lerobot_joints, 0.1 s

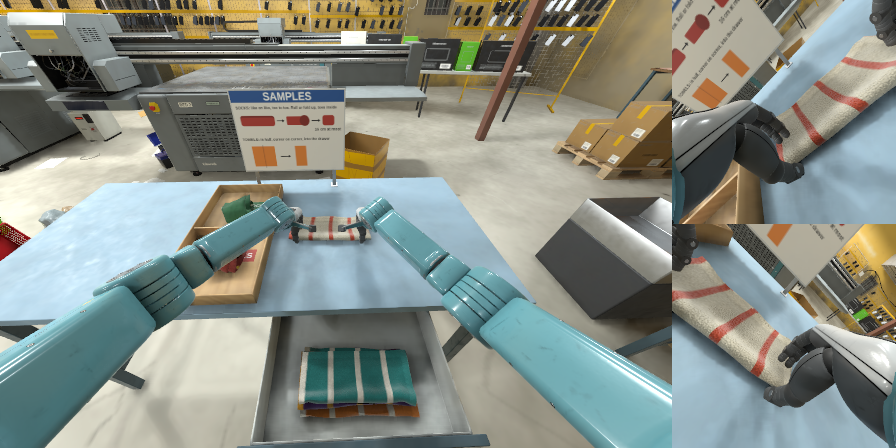R joints 61 1 -47 46 12 -54 40, 690 -85 850, 10 0 -100, 100 -1 10, 45, tips 15 17 124, 21 77 126, 4 77 125. L joints 67 12 -66 51 27 -50 47, 692 129 850, 10 0 -99, -99 0 -10, 46, tips 15 -16 124, 21 -77 125, 4 -77 125. Torso joints 320. Base. Head 0 42. Camera 148 0 1382, 74 0 -67, 0 -100 0
{"right_j1.pos": 61.0, "right_j2.pos": 1.4, "right_j3.pos": -46.5, "right_j4.pos": 46.2, "right_j5.pos": 11.5, "right_j6.pos": -54.0, "right_j7.pos": 39.5, "right_grip.pos": 47, "right_thumb_x.pos": 15.0, "right_thumb_y.pos": 16.7, "right_thumb_z.pos": 124.5, "right_index_x.pos": 21.1, "right_index_y.pos": 77.0, "right_index_z.pos": 125.6, "right_middle_x.pos": 4.3, "right_middle_y.pos": 77.0, "right_middle_z.pos": 125.4, "left_j1.pos": 66.7, "left_j2.pos": 12.5, "left_j3.pos": -66.1, "left_j4.pos": 51.3, "left_j5.pos": 27.3, "left_j6.pos": -50.4, "left_j7.pos": 46.6, "left_grip.pos": 48, "left_thumb_x.pos": 15.4, "left_thumb_y.pos": -16.4, "left_thumb_z.pos": 124.2, "left_index_x.pos": 21.1, "left_index_y.pos": -76.9, "left_index_z.pos": 125.3, "left_middle_x.pos": 3.8, "left_middle_y.pos": -77.3, "left_middle_z.pos": 125.3, "t1.pos": 319.7, "forward.pos": 0.0, "left.pos": 0.0, "turn_left.pos": 0.0, "pan.pos": -0.1, "tilt.pos": 42.1}

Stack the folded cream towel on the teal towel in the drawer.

{"right_j1.pos": 60.7, "right_j2.pos": 0.6, "right_j3.pos": -46.7, "right_j4.pos": 43.7, "right_j5.pos": 10.8, "right_j6.pos": -51.7, "right_j7.pos": 39.8, "right_grip.pos": 47, "right_thumb_x.pos": 15.2, "right_thumb_y.pos": 16.8, "right_thumb_z.pos": 124.5, "right_index_x.pos": 21.0, "right_index_y.pos": 77.0, "right_index_z.pos": 125.6, "right_middle_x.pos": 4.4, "right_middle_y.pos": 76.9, "right_middle_z.pos": 125.5, "left_j1.pos": 65.9, "left_j2.pos": 11.6, "left_j3.pos": -66.1, "left_j4.pos": 49.1, "left_j5.pos": 26.6, "left_j6.pos": -48.4, "left_j7.pos": 46.6, "left_grip.pos": 47, "left_thumb_x.pos": 15.3, "left_thumb_y.pos": -16.1, "left_thumb_z.pos": 124.3, "left_index_x.pos": 21.4, "left_index_y.pos": -77.5, "left_index_z.pos": 125.7, "left_middle_x.pos": 4.4, "left_middle_y.pos": -77.8, "left_middle_z.pos": 125.3, "t1.pos": 319.7, "forward.pos": -0.2, "left.pos": -0.2, "turn_left.pos": 0.0, "pan.pos": 0.0, "tilt.pos": 42.0}
